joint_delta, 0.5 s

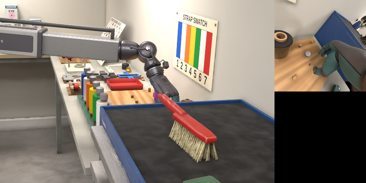R joints 15 87 253 -31 -65 57, 814 -287 105, -1 0 -100, 43 -90 -1, 48, tips 15 16 122, 24 79 123, 6 79 123, -8 31 78, -18 32 70. Torso joints 607. Base. Camera 332 -1589 589, 26 92 -28, 96 -26 4

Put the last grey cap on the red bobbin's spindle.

R517465544538595405501t500500500i500500500m500500500r500500499l501500500
